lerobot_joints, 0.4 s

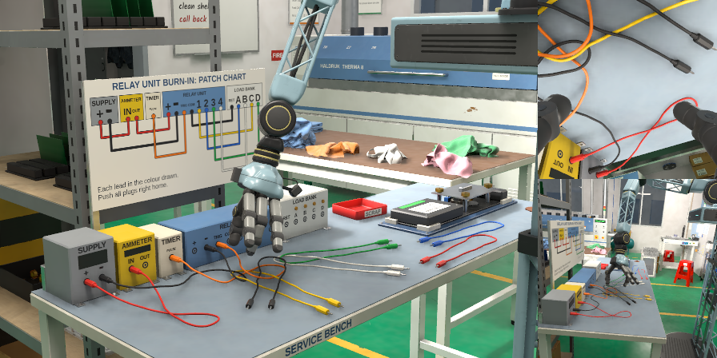R joints 9 74 26 107 -58 5 -105, 597 228 112, -2 36 -93, -95 30 13, 100, tips 0 -67 176, 30 125 157, 0 56 178, -30 121 160. Torso joints 848. Base. Camera -629 1092 571, 78 -59 -21, -61 -79 -1
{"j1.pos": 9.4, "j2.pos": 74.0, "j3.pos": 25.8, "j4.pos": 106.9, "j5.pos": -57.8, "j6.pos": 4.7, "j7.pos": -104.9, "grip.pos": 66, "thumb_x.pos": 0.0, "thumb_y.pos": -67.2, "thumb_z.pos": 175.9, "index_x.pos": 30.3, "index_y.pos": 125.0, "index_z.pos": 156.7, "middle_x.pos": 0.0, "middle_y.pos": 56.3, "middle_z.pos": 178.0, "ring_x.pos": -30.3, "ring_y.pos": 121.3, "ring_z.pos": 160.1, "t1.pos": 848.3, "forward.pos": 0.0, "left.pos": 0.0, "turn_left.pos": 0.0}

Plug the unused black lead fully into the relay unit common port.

{"j1.pos": 17.7, "j2.pos": 84.0, "j3.pos": 41.4, "j4.pos": 100.9, "j5.pos": -60.7, "j6.pos": 31.0, "j7.pos": -136.6, "grip.pos": 46, "thumb_x.pos": 0.0, "thumb_y.pos": -54.0, "thumb_z.pos": 176.1, "index_x.pos": 30.3, "index_y.pos": 125.0, "index_z.pos": 156.6, "middle_x.pos": 0.0, "middle_y.pos": 38.0, "middle_z.pos": 165.4, "ring_x.pos": -30.3, "ring_y.pos": 124.4, "ring_z.pos": 157.1, "t1.pos": 839.0, "forward.pos": 0.1, "left.pos": 0.0, "turn_left.pos": 0.0}
